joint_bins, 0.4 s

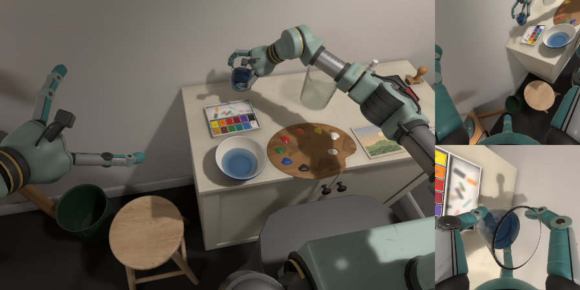R joints 80 6 -66 51 -124 70 -149, 732 57 912, 42 51 -75, 91 -28 32, 76, tips 0 -47 146, 37 22 146, -42 23 147. L joints 103 104 -60 117 -87 85 -129, 364 441 1159, 74 -41 -54, -54 -84 -10, 142, tips 0 109 127, 93 -53 131, -93 -53 131. Torso joints 281. Camera 24 279 1563, 55 -12 -83, -19 -98 2

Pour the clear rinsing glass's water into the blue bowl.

120 156 131 198 145 158 116 109 128 128 128 129 128 129 128 128 128 128 128 127 128 128 127 127 255 128 128 128 128 128 128 128 128 128 129
